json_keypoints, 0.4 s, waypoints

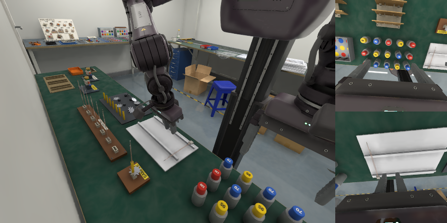R 366 -75 79, -31 0 -95, 0 -100 0, 23. L 406 240 216, 0 0 -100, 0 -100 0, 110. Base. Camera 673 229 430, -57 -61 -54, -75 65 6
{"right": {"points": [404.0, -74.3, 192.8, 366.5, -53.2, 78.7, 366.5, -96.3, 78.9]}, "left": {"points": [406.4, 240.1, 335.5, 406.2, 175.0, 215.6, 406.1, 305.0, 215.4]}, "base": [0.0, 0.0, 0.000]}

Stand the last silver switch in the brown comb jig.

{"right": {"points": [395.1, -17.1, 150.4, 310.9, 4.1, 64.8, 310.9, -39.0, 64.9]}, "left": {"points": [406.2, 240.2, 336.0, 405.9, 175.0, 216.1, 405.9, 305.0, 215.9]}, "base": [0.0, 0.1, 0.000]}
